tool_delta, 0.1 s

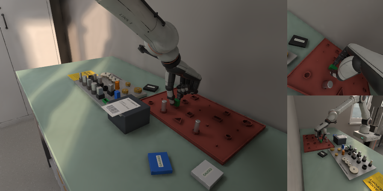R 147 349 642, 0 100 0, 79 0 61, 3, tips 22 48 177, 22 83 179, 9 62 106, -14 57 94, -30 55 85. Base. Camera 394, 2 46 89, 100 -3 0

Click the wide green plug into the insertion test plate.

R500501491500500500497t502521492i504479491m500499495r500500496l501500496 B500500500
